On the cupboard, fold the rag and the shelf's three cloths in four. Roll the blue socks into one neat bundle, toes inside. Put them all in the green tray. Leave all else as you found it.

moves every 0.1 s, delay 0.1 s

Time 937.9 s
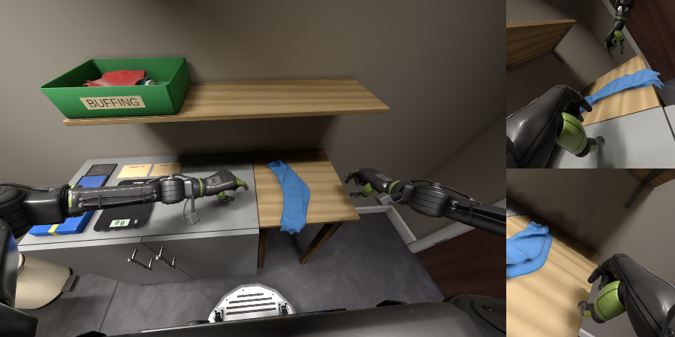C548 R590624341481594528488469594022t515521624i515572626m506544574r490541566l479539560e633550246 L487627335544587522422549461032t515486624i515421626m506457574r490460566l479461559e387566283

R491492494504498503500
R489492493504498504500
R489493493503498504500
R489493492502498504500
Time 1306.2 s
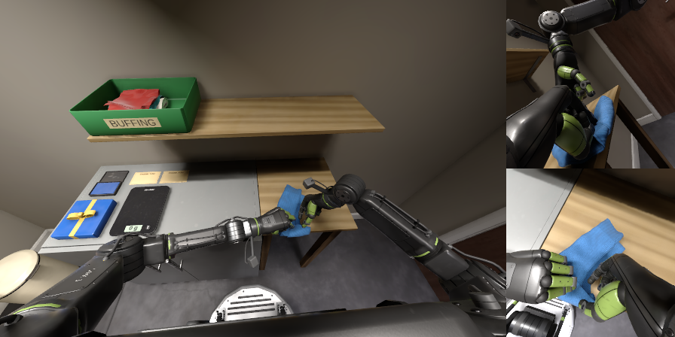C548 R546646319467585458501545589019t515523624i515571626m507543575r490540566l479539560e613603262 L536656316565573521430568478000t521456580i517453624m506457574r490460566l478462560e422612278

R499496492515505498500 L499501499
R499497493515504498500t500497500i500502500
R498498492515502497500t500498500
R498499491514501496500t500497500i500502500
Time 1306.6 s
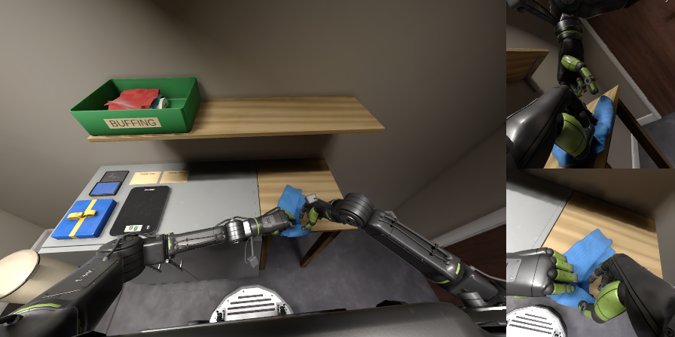C548 R547645317468593481509523597022t515521624i515573626m507543575r490540566l479539560e617601252 L536656316565573521430568478000t521456580i517453624m506457574r490460566l478462560e422612278

R498500491515501495500
R497501490515501493500t500497500i499503500
R497501489516501492500
R497502490516501492500t500497500i500503500 Li499499500
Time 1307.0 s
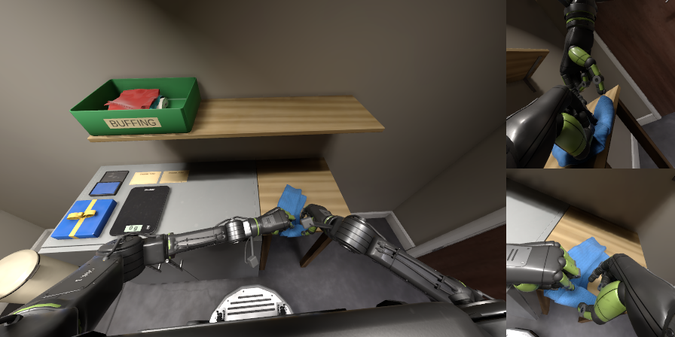C548 R546646315475597500511503599025t515518624i515575626m507543575r490540566l479539560e616603243 L536656317565573521430568478000t521456580i517453624m506457574r490460566l478462560e422612278

R497502490516501492500t500498500
R497503490516501492500t500498500i500502500e489508473
R498503491516501492500e489506474
R498503493516501493500t500497500i500502500e489505474 Li499498501
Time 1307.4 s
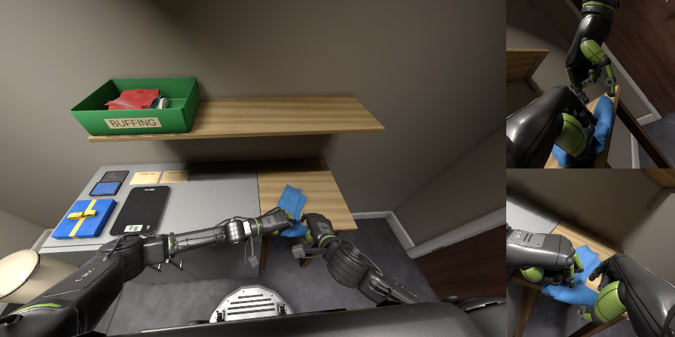C548 R546647311488596527511474596030t515516624i515578626m507543575r490540566l479539560e612607231 L536656317565573521430568478000t521456580i517453624m506457574r490460566l478462560e422612278

R498504494516500495500t500498500e490503474
R498504495515499497500 Li499498501
R499504496514498499500
R499504498515498500500 Li500501500
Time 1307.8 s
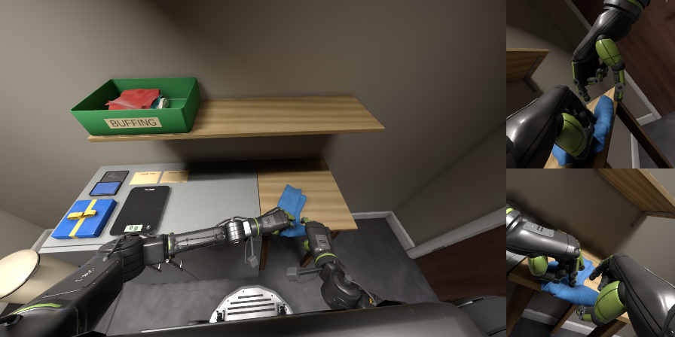C548 R546649310494587548508452588033t515514624i515580626m507543575r490540566l479539560e608608220 L536656317565573521430568478000t521456580i517450625m506457574r490460566l478462560e422612278

R499505498516498500500
R499506497516497500500 Li500503499
R499506497516497500500
R499507498516497500500 Li500502499
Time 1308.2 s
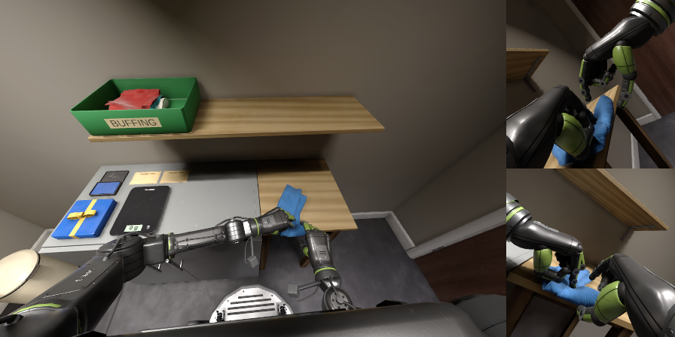C548 R546651310492574567505433574033t515514624i515580626m507543575r490540566l479539560e605608213 L536656317565573521430568478000t521456580i517451625m506457574r490460566l478462560e422612279

R499507499516498500500 Li500502499
R499506499515498500500 Li500502499
R498505499514497500500
R499505499513498499500
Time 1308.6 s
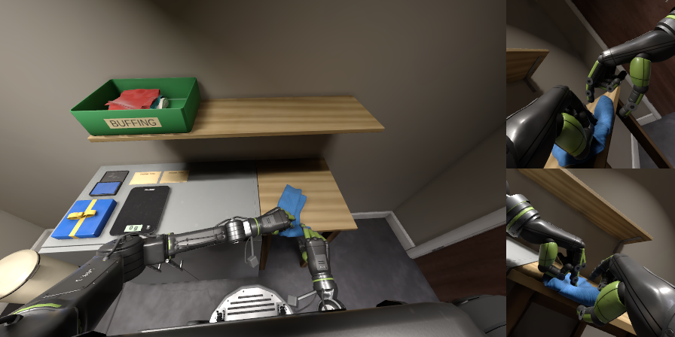C548 R545653310489558581503419559033t515514624i515580626m507543575r490540566l479539560e603610214 L536656317565573521430568478000t521456580i517453624m506457574r490460566l478462560e422612279

R499504499511499499500
R499503499508498500500
R499502499506498500500
R500501500504499500500
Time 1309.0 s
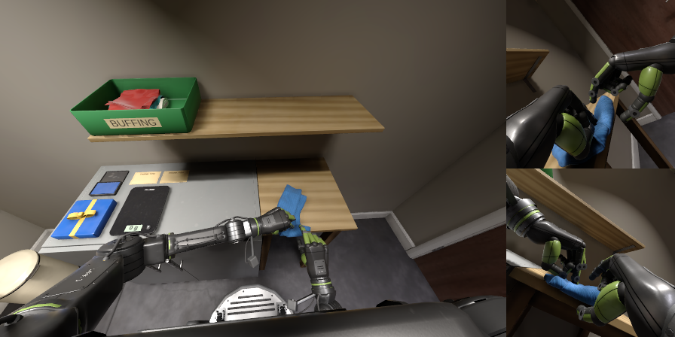C548 R545655309487543589500410543033t515514624i515580626m507543575r490540566l479539560e601613218 L536656317565573521430568478000t521456580i517453624m506457574r490460566l478462560e422612279

R499500500
Li499500500
hold
Li500498500
Rt500501500i500499500 Li500500499
R499500500t501506500i501494500m500500499r500500499l500500499
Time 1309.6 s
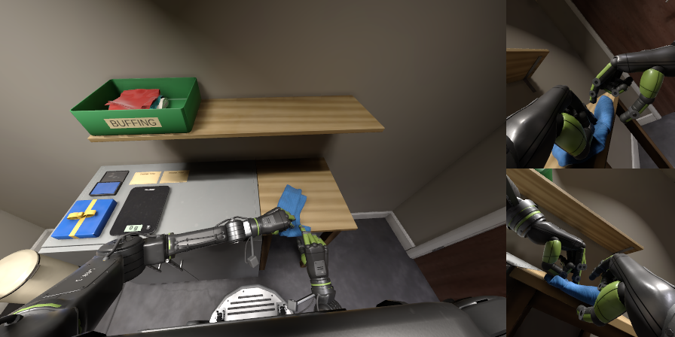C548 R545655310486540590500409541033t515514624i515580626m507543575r490540566l479539560e601614219 L536656317565573521430568478000t521456580i517452625m506457574r490460566l478462560e422612278

R499501500t500504500i500496500 Li500499500
R499502500501500500500t500504500i500496500 Li499498500
R499503500502501500500t500503500
R499504501i500496500
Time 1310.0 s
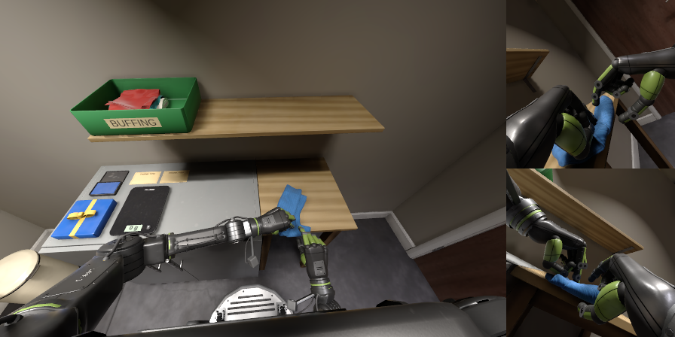C548 R545656310486539591500408540025t515518624i515575626m507543574r490540566l478539559e600614220 L536656317565573521430568478000t521456580i517452624m506457574r490460566l478462560e422612278

R499504501501500499500t500503500m500500501l500500501 Li499498500
R499503501502500499500i500496500m499500500l501500500 Li499497500
R499503501502500500500t500507499i500492498m500500498r500501498l501501498
R499502500t500501500i500498500m500501500r500500501l501500500 Li499496501
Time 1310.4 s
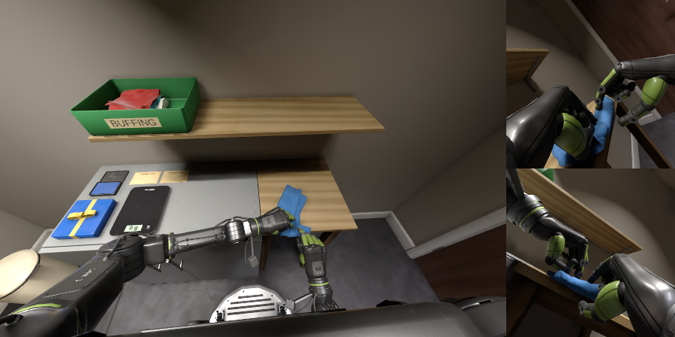C548 R545658310487537592500407537020t515522624i515571626m506543574r490540565l479539559e598616221 L536656317565573521430568478000t521456580i517452625m506457574r490460566l478462560e422612278

R499502500501500500500t500504499i500495499m500500499r500500499l500500499
R499502500t500499500i500501500m500500501r500500501l500500501 Li499497500
R499502500501500500500t500504500i500495499m500500499r500500499l500500499
R500502500501500500500t500499500i500499500m500500501r500500501l500500501
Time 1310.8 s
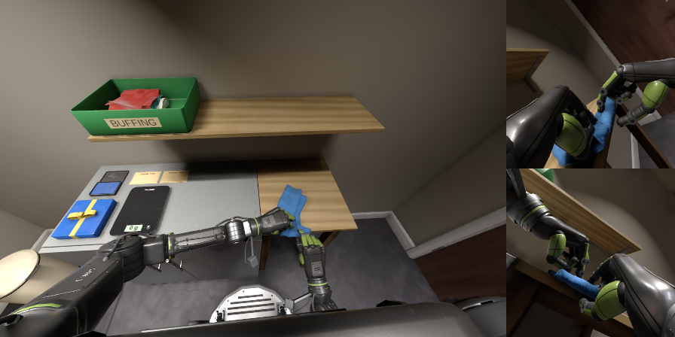C548 R545659311487536593500407536016t515525624i515569625m506543573r490540565l479539559e597617222 L536656317565573521430568478000t521456580i517451625m506457574r490460566l478462560e422612279

R500502500501500500500t500503499i501495499m499500500r500500499l500500499
R499501500501500500500t500499500i500499500m500500501r500500501l500500501 Li499497500
Rt500504500i500495499m500501500r499500500l501500500
Rt500508499i501491498m500500497r500500497l500501498 Li499496500
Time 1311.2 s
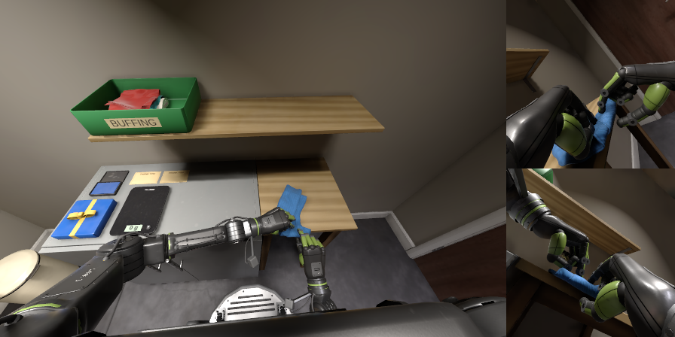C548 R545659311487534593500406534014t515527623i515568625m506543573r490540565l479539558e597618222 L536656317565573521430568478000t521456580i517451625m506457574r490460566l478462560e422612279

Rt501509498i502489497r500500497l501500497
Rt500497501i500501501m500500502r500500502l500500501
Rt500499501i500498500m500500502r500500502
R499501500t500504499i501492498m500500499r500501499l500500499
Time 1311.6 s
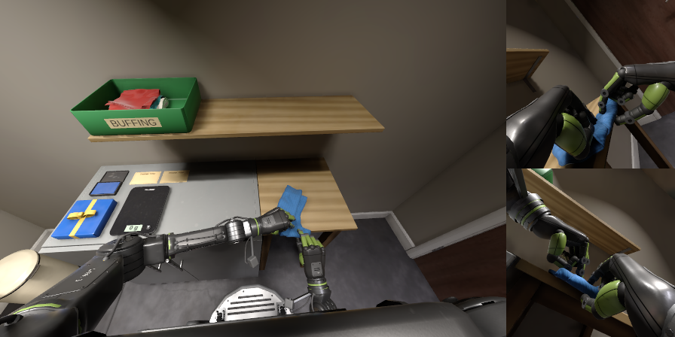C548 R545659311487534593500406534007t516532623i516566625m506543571r490540564l479539557e596618222 L536656317565573521430568478000t521456580i517451625m506457574r490460566l478462560e422612279

R499499501t500509498i501488497m500500497r500500497 Li499496500
R499497501m500500497r500500497
R500497500t500499502i500504501m500500504r500500503l500500503 Li499496501
Rt500498502i500505501
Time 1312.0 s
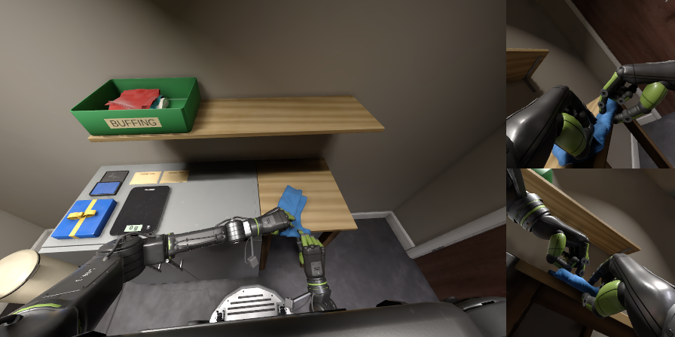C548 R545659311487534593501406534003t515535623i515564624m506543570r490540562l479539556e597618222 L536656317565573521430568478000t521456580i517450625m506457574r490460566l478462560e422612279

Rt500500501
Rt500504500
hold
Rt500504500
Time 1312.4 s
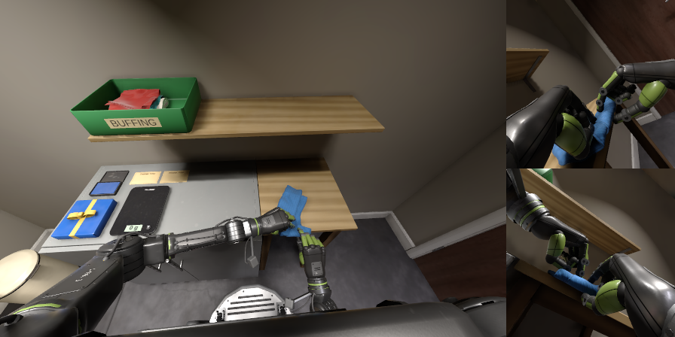C548 R545659311487534593500406535006t515536624i515570625m506543574r490541566l479539560e597617222 L536656317565573521430568478000t521456580i517449625m506457574r490460566l478462560e422612278

Rt500504500
Rt500504500 Li500498500
Rt500504500
Rt500505500
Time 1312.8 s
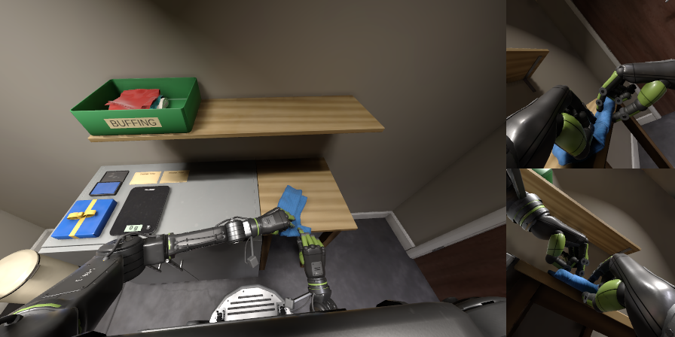C548 R545659311487534593500406535003t515538625i515570625m506543575r490541566l479539560e597617222 L536656317565573521430568478000t521456580i517449625m506457574r490460566l478462560e422612278

Rt500507500i500499500
R499499501 Li499498500
Rt501507499i500499500
Rt501507498i500492499m500500499
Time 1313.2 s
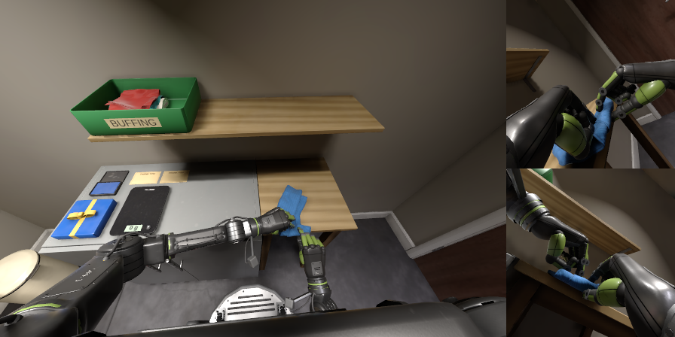C548 R545659311487534593500406535000t514542626i515571626m506543575r490541566l479539560e597617222 L536656317565573521430568478000t521456580i517450625m506457574r490460566l478462560e422612278

Rt501511496i501488498m500500497r500500498l500500498
Rt502515495i502484497m500500497r500500497l501500497
Rm500500497r500500497
Rt502515495i502485496m500500497r500500497l501501497 Li499497500
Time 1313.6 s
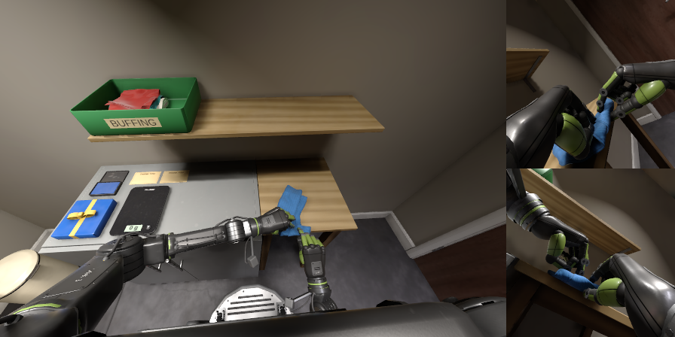C548 R545659311487534593500406535000t514544625i515568626m506543572r490541564l479539557e597617222 L536656317565573521430568478000t521456580i517450625m506457574r490460566l478462560e422612278

R499498499m500500497r500500497 L499498499
R499497499498500500500m500500497r500500497l500500498 L498495499
R499496499496500499500m500500497r500500497l500500498 L497491499
R500494499494500499500m500500497l500500498 L496488499
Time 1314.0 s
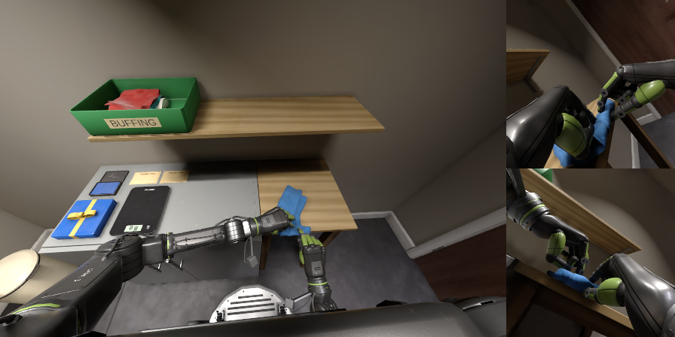C548 R544658311487536592500407537000t515544625i515568626m507543568r490540560l479540554e597617222 L536655317565573521430568478000t521456580i517450625m506457574r490460566l478462560e421612278

R500493498493500500500m500500497r500501497l500501498 L495487499
R500492498492500500500m500500497l500501498 L494488499i500499500
R499493498491500500500m500501498 L493490499499500500500i500501500
R499493498491500500500r499501499l500501499 L492491499
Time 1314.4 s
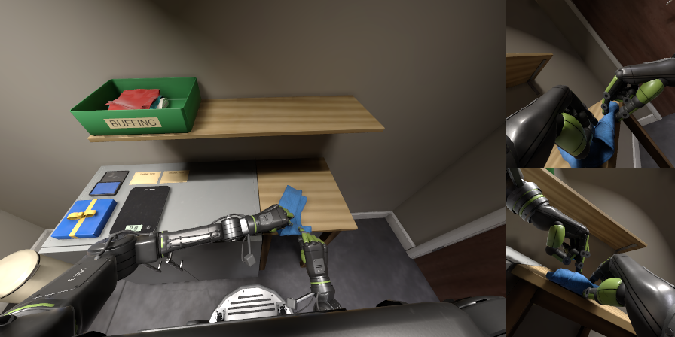C548 R545656310487545588500411545000t515544625i515568626m507544564r490541557l478541552e601614219 L534650316565573521430568478000t521456580i517452625m506457574r490460566l478462560e418611279

R500494499491500500500m500501499 L490492498
R499494500491499500500r500501499 L488492498
R499494501490500500500r500501499 L487492498
R500495501489500500500 L486493498
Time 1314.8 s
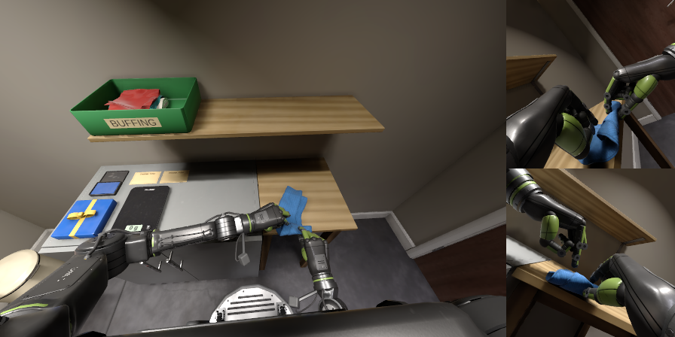C548 R545654310487557581500418558000t515544625i515568626m507545563r490542556l478542551e604610216 L530647316565573520430568477000t521456580i517452625m506457574r490460566l478462560e414608279

R500495500489500500500 L486494497
R499494501488500500500 L486494497
R499494501487499501500 L488494498
R500494501487499501500 L490495498
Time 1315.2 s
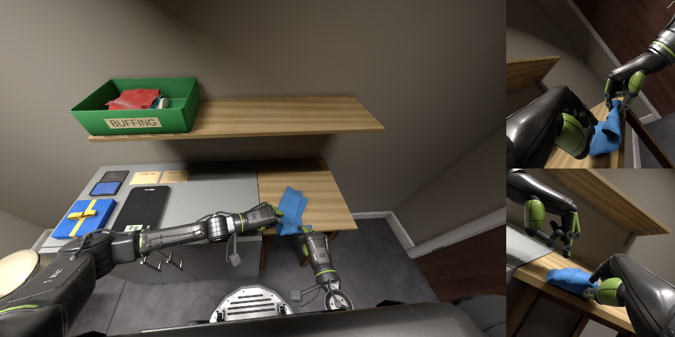C548 R544653310486573567500432573000t515544625i515567625m507545563r490543556l478542551e605608213 L523644315565573521430568477000t521456580i517452625m506457574r490460566l478462560e408605278

R500495501487500501500 L492497499
R500495502487500501500 L495498499
R500495502486500501500
R499496502485499501500 L499499500
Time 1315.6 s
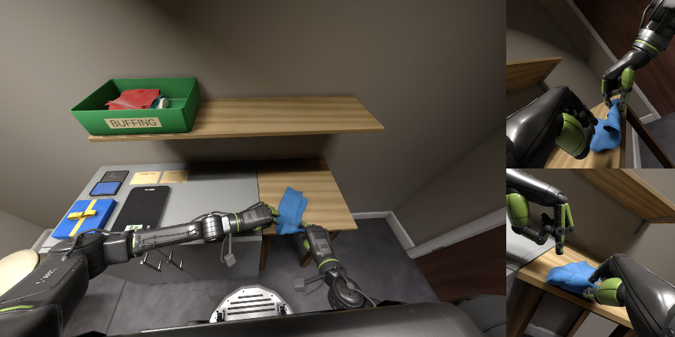C548 R545651310484584551501448586000t515544625i515567625m507545563r490543556l478542551e609605216 L521643314565573520430568477000t521456580i517452625m506457574r490460566l478462560e405604277

R499497501485499501500
R500497501485499501500
R500497501485499501500
R499497501485500501500
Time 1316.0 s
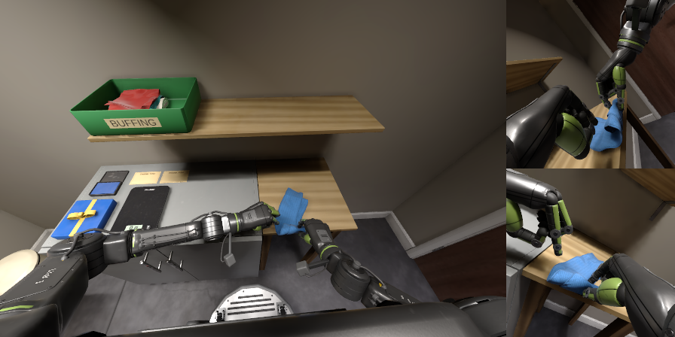C548 R545651310482594531500469595000t515544625i515567625m507545563r490543556l478542551e615603227 L520643314565573520430568477000t521456580i517452625m506457574r490460566l478462560e405603277

R499498501486500501500
R500499501486499500500
R500499502486499500500
R499499502486499501500i502487497
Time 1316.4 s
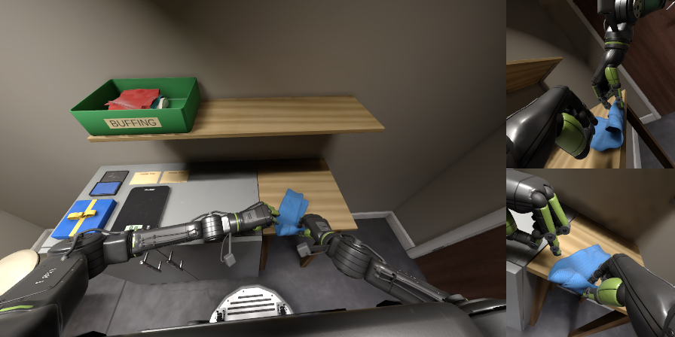C548 R545650310482598512500487599000t515544625i515567625m507545563r490543556l478542551e618601238 L520643314565573520430568477000t521456580i517452625m506457574r490460566l478462560e405603277

R499499502485499501500
R500500503484498501500
R500500503483498501500
R500500503483498501500
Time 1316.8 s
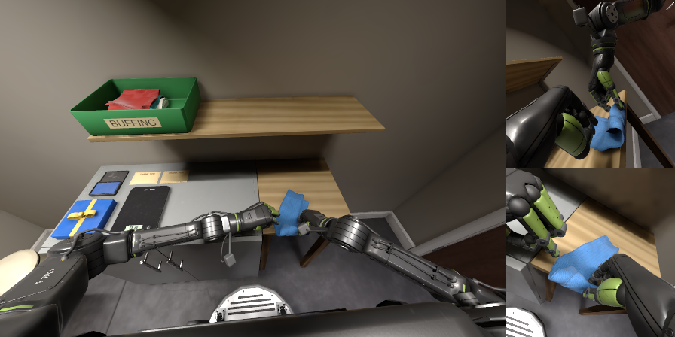C548 R544651311480597486498513599000t515544625i515567625m507545563r490543556l478542551e618600248 L520643314565573520430568477000t521456580i517452625m506457574r490460566l478462560e405603277

R499500503483498502500 L500499499
R499500503482498502500 L501499499
R499501503482498501500 L502499498
R499501504483498501500 L503499499
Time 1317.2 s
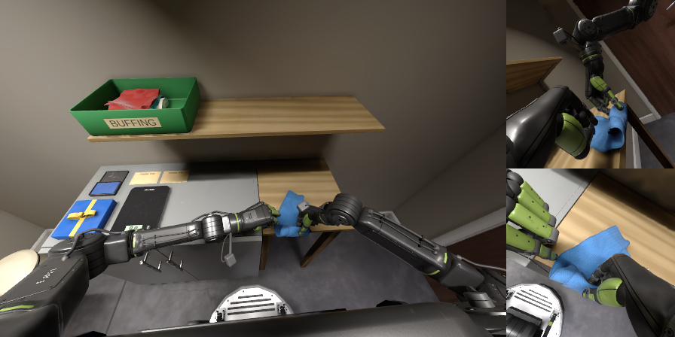C548 R544651311478589460494539592000t515544625i515566625m507545563r490543556l478542551e616600257 L521643314565573520430568477000t521456580i517452625m506457574r490460566l478462560e405604277

R499501504484498501500 L504500499
R499501503484498501500 L504500499
R499501503485498501500 L505500498
R499501503487498501500 L505500498
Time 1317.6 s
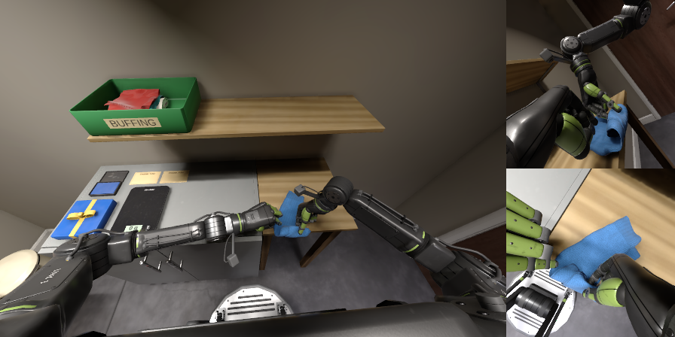C548 R544651312478578441491559581000t515544625i515566625m507545563r490543556l478542551e611603266 L523643314565573520430568477000t521456580i517452625m506457574r490460566l478462560e406605277

R499501502488498501500 L505500498
R499500502489498501500 L505499499
R500500502491499501500 L505499499
R499501501493499500500 L504500498
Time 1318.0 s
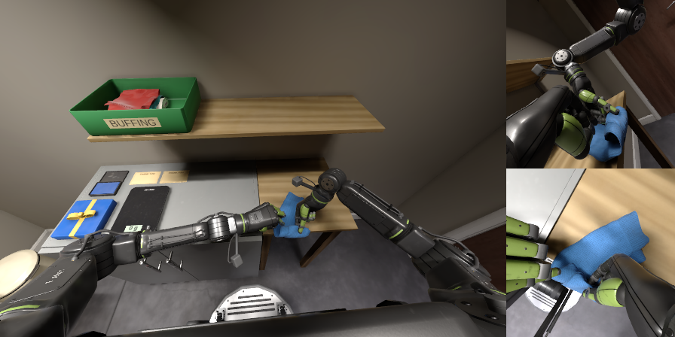C548 R544651313478563425487574566000t515544625i515566625m507545563r490543556l478542551e606604272 L526643314565573520430568477000t521456580i517452625m506457574r490460566l478462560e408606277

R499500500495499500500 L502500498
R499499500497499500500 L501499499
R500499500499500500500
hold
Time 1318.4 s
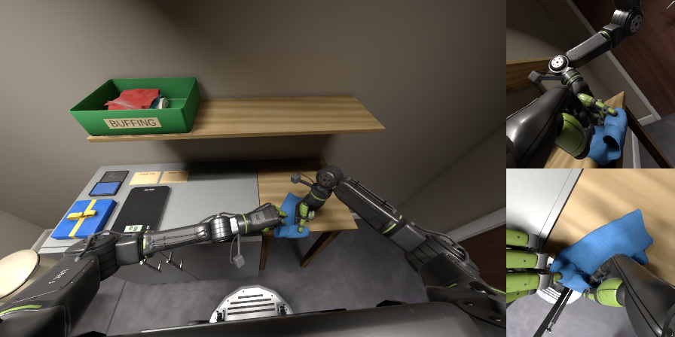C548 R544651313479558421486578561000t515544625i515566625m507545563r490543556l478542551e604605275 L527644314565573520430568477000t521456580i517452625m506457574r490460566l478462560e410607277

hold
R499499499
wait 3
R499499498
hold
hold
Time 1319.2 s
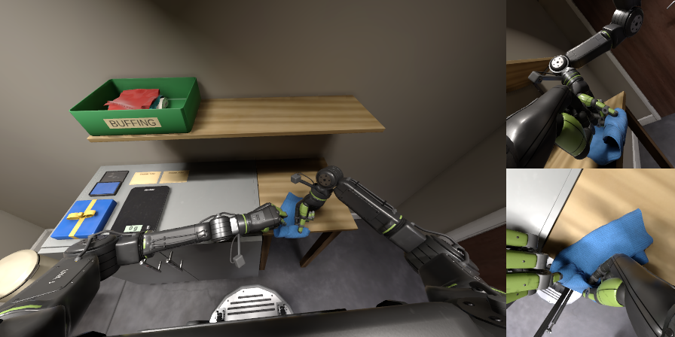C548 R544651313479558421486578561000t515544625i515566625m507545563r490543556l478542551e604605275 L527644314565573520430568477000t521456580i517452625m506457574r490460566l478462560e410607277

hold
L500499499
R500499500500501500500 L502500499
R500499502500502500500 L504500500
R501499503500503500500 L505500500
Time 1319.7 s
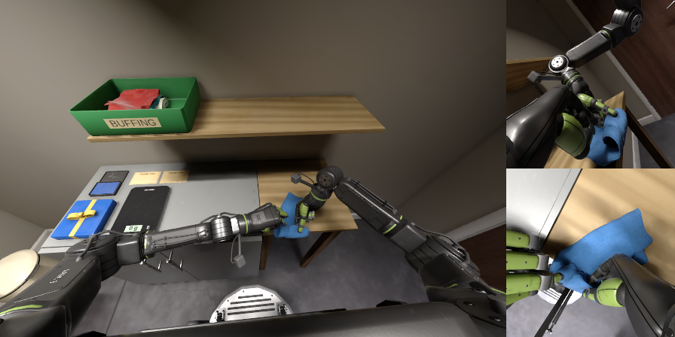C548 R544651314478558421486578561000t515544625i515566625m507545563r490543556l478542551e604605275 L528644314565573520430568477000t521456580i517452625m506457574r490460566l478462560e410607277

R500499503500504500500 L506500500
R500500503499504500500 L507500500
R500500503500504500500 L508500501
R501499502500503500500 L508501501
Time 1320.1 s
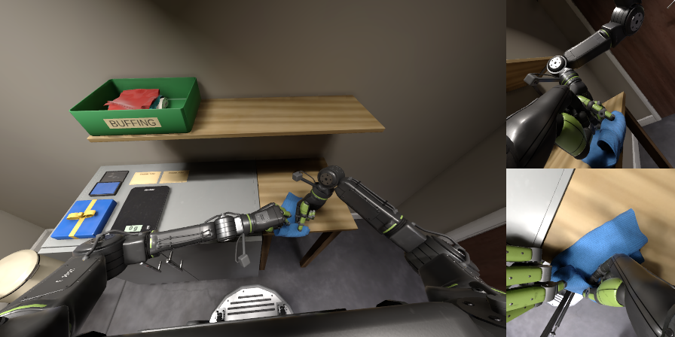C548 R544652315473557422490578561000t515544625i515566625m507545563r490543556l478542551e604605275 L531644314565573520430568477000t521456580i517452625m506457574r490460566l478462560e413608278

R501499501500502499500 L506501500501499499500
R500499501500502499500 L505500500
R499499500 L504500499
L502499499
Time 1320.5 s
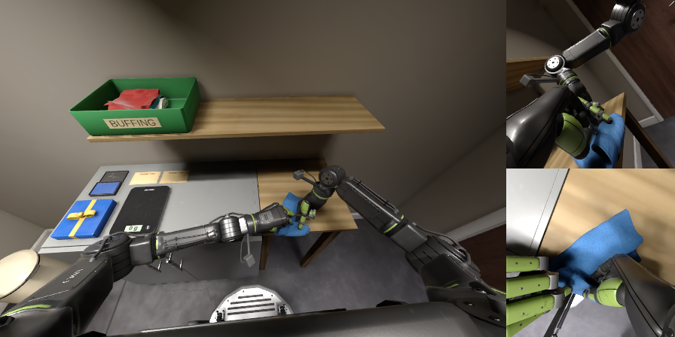C548 R544652316471558423493578562000t514544625i515566625m507545563r490543556l478542551e604605275 L534645315565573521431569477000t521456580i517452625m506457574r490460566l478462560e416610277

L501499499
hold
hold
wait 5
L499501500
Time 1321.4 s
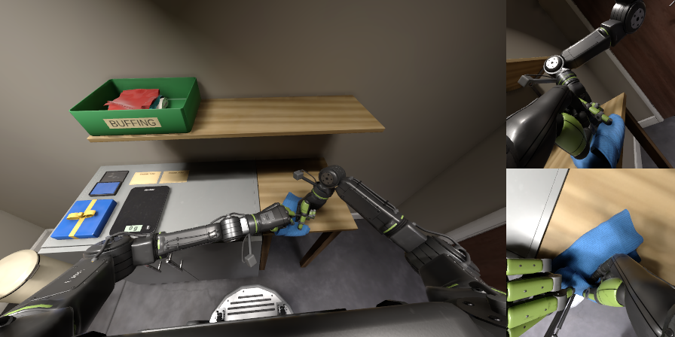C548 R544652316471557423492578562000t514544625i515566625m507545563r490543556l478542551e604605275 L534645315565573521431569477000t521456580i517452625m506457574r490460566l478462560e417611277

L499503500
L499506501500501500500
L499508501
L500508501
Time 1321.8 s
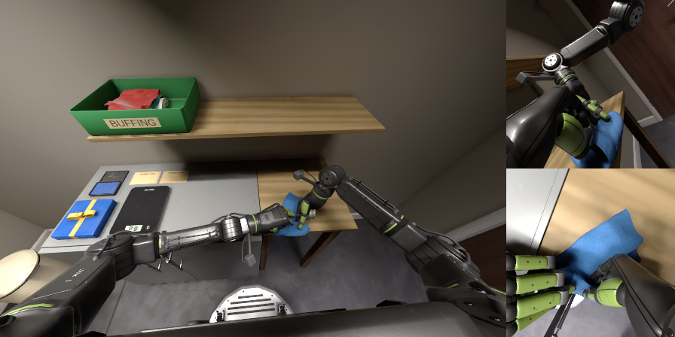C548 R544652316471558423492578562000t514544625i515566625m507545563r490543556l478542551e604605275 L534647316565573521431568478000t521456580i517452625m506457574r490460566l478462560e417610278

L500509501500500501500
L499507501
L499504500
R499499499 L499502499
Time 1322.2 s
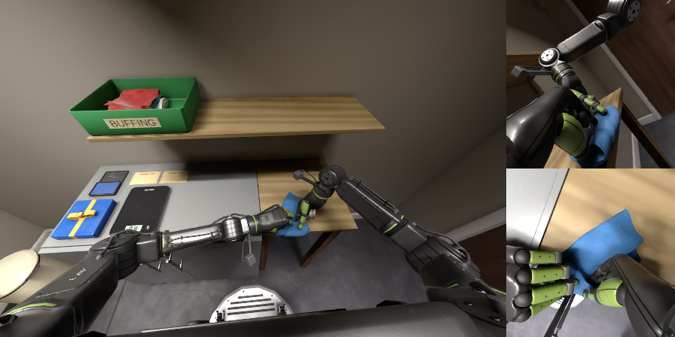C548 R544652316471558423492578562000t514544625i515566625m507545563r490543556l478542551e604605275 L534651316565573521430568478000t521456580i517452625m506457574r490460566l478462560e419611279

hold
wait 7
L500500499
L500501499
L499501499
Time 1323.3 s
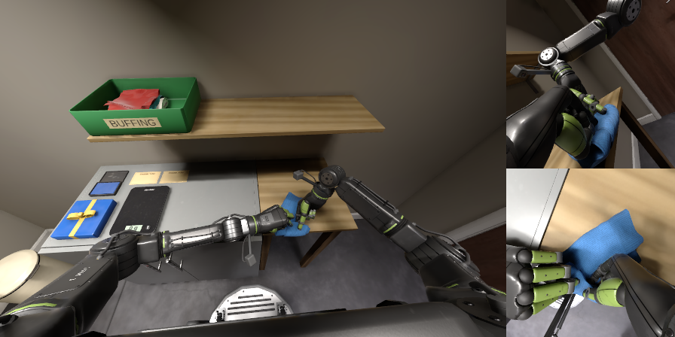C548 R544652316471557423493578562000t514544625i515566625m507545563r490543556l478542551e604605275 L534652316565573521430568478000t521456580i517452625m506457574r490460566l478462560e419611278

hold
L499500499
L500501499i500501500
hold
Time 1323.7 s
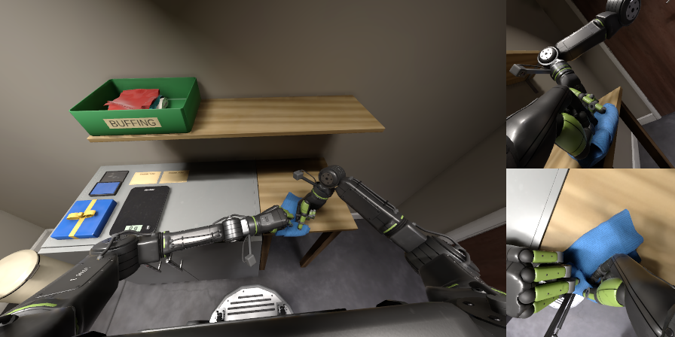C548 R544652316471558423493578562000t515544625i515566625m507545563r490543556l478542551e604605275 L534652316565573521430568478000t521456580i517452625m506457574r490460566l478462560e419611278

L499500499
L499500499
L499501500
hold
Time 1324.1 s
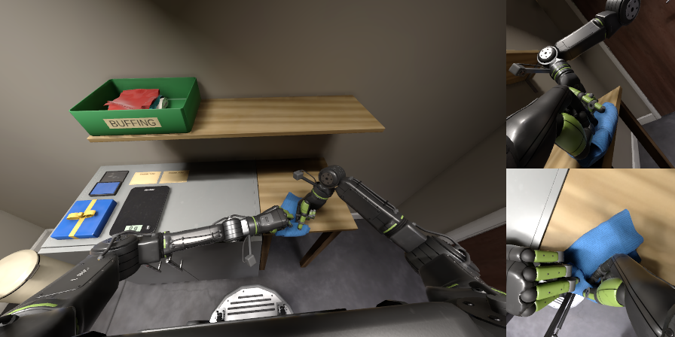C548 R544652316471557423493578562000t515544625i515566626m507545563r490543556l478542551e604605275 L534653316565573521430568478000t521456580i517453624m506457574r490460566l478462560e419611278

L500501499i500499500
hold
L499501499
hold
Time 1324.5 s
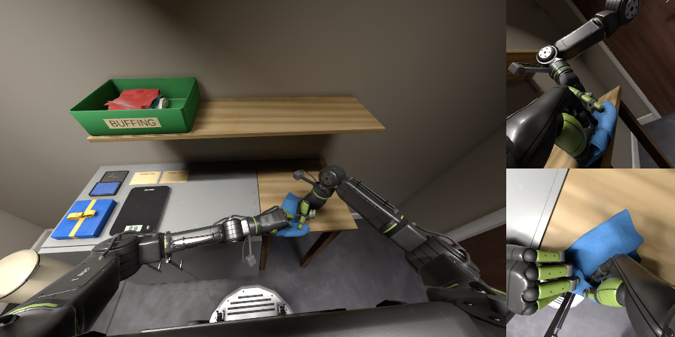C548 R544652316471557423493578562000t515544625i515567626m507545563r490543556l478542551e604605275 L535654316565573521430568478000t521456580i517454624m506457574r490460566l478462560e420611278

L499501499
L499501499
L499502499
hold
Rt501515495 L500501499
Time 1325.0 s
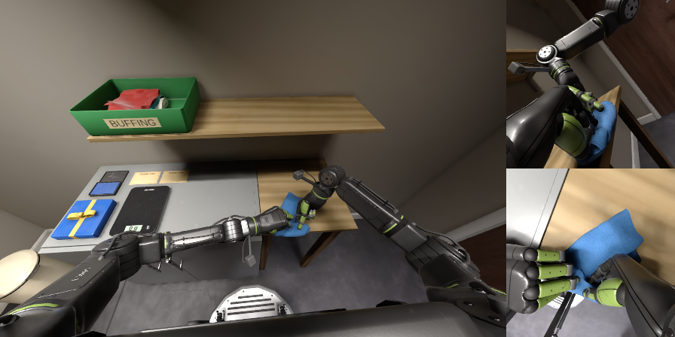C548 R544652316471557423493578562000t515544625i515567626m507545563r490543556l478542551e604605275 L534654316565573521430568478000t521456580i518454624m506457574r490460566l478462560e420611278

L500502499
L499499499i499498501
hold
Li499496501
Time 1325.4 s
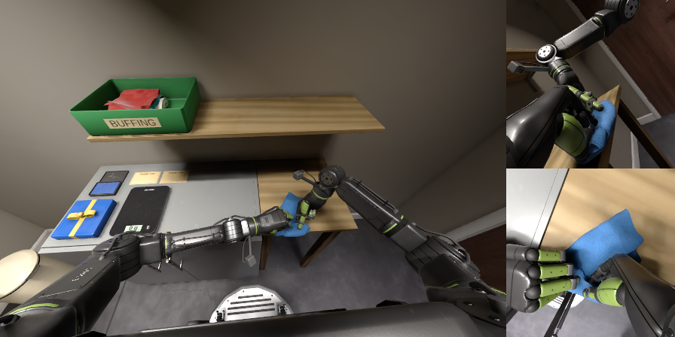C548 R544652316471557423493578562000t515545625i515567626m507545563r490543556l478542551e604605275 L535654316565573521430568478000t521456580i517453624m506457574r490460566l478462560e420611278

R499499499
hold
Li499496501
hold
L500501499
L499502499i499496501
L499502499
Rt501513496m500500501r500500501 L499502499
